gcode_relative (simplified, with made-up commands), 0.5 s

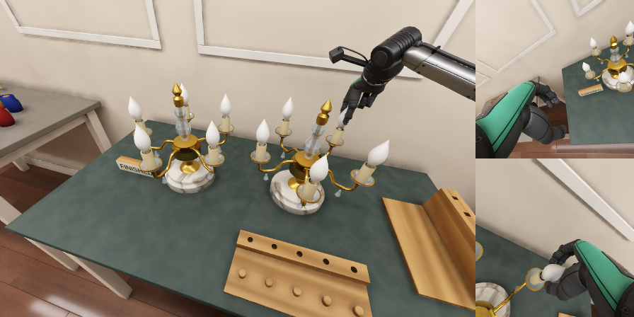R 577 -478 252, -2 2 -100, 78 -62 -3, 33, tips 14 23 124, 24 71 125, 6 70 125, -10 41 57, -22 41 51. L 536 326 462, 0 0 -100, -98 21 0, 43, tips 15 -18 124, 24 -76 125, 6 -76 125, -10 -40 66, -21 -39 59. Base. Head -14 32. Camera 155 -22 517, 73 -21 -65, -24 -97 4

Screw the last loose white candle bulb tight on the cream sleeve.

T1 G91 G1 X-1.1 Y-0.1 Z0.9 A0.7 B-1.6 C56.7 S40.0
T1 M100 (thumb) 1.2 -3.1 0.0
T1 M100 (index) 0.0 2.7 1.0
T1 M100 (middle) 0.1 2.7 1.0
T1 M100 (ring) 0.2 -1.3 3.7
T1 M100 (little) -0.5 -1.3 5.6
T2 G91 G1 X0.0 Y0.0 Z0.0 A0.0 B0.0 C0.0 S43.2
